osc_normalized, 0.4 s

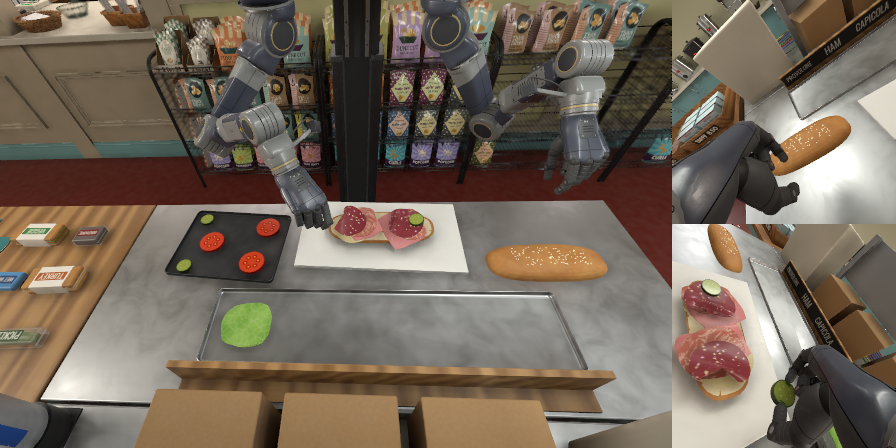R 466 -94 98, 0 -1 -100, 73 68 -1, 18, tips 17 24 106, 17 69 108, 6 44 73, -10 40 65, -21 39 58. L 402 425 156, 0 0 -100, -100 -9 0, 18, tips 15 -24 124, 15 -69 125, 6 -43 74, -10 -40 66, -21 -39 60. Base. Camera 941 6 617, -67 -7 -74, -5 100 -5

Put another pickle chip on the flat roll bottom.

[-0.138, 0.568, 0.002, -0.006, -0.007, -0.155, 0.65, 0.000, 0.000, 0.000, 0.000, 0.000, 0.000, 0.000, 0.000, 0.000, 0.000, 0.000, 0.000, 0.000, 0.000, 0.000, 0.000, 0.002, -0.001, 0.000, 0.000, 0.000, 0.65, 0.000, 0.000, 0.000, 0.000, 0.000, 0.000, 0.000, 0.000, 0.000, 0.000, 0.000, 0.000, 0.000, 0.000, 0.000, 0.000, 0.000, 0.000]
